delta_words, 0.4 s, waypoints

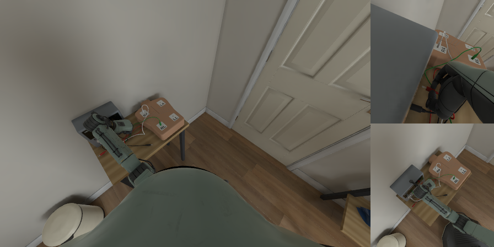R -410 709 456, -29 96 7, 78 19 59, 0, tips 23 45 128, 26 68 130, 8 55 75, -14 53 67. Base. Camera 749, 0 80 60, 100 0 0

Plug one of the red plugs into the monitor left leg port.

R left 7 up 2 away 6t501511494i501489494m500500500r500500500 B500500500
